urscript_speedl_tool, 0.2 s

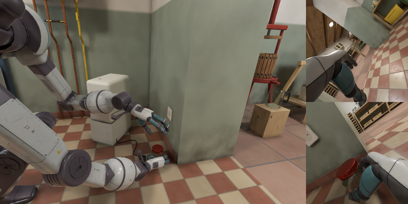R 55 758 896, 3 40 92, 100 0 -3, 81, tips 22 7 153, 30 108 155, 6 109 154. L 34 430 692, 61 79 -5, -60 50 63, 99, tips 21 2 154, 30 -118 154, 6 -118 154. Camera 799, 1 36 93, 100 -3 0

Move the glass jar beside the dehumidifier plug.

speedl(in_tool([0.076, 0.009, -0.049, 0.00, 0.00, 0.00]), a=5) # right
rq_move(114) # right
set_thumb([0.000, 0.000, 0.000]) # right
set_index([0.000, 0.000, 0.000]) # right
set_middle([0.000, 0.000, 0.000]) # right
speedl(in_tool([0.015, -0.124, 0.038, -0.10, 0.06, 0.13]), a=5) # left
rq_move(41) # left
set_thumb([0.000, 0.000, 0.000]) # left
set_index([0.000, 0.000, 0.000]) # left
set_middle([0.000, 0.000, 0.000]) # left
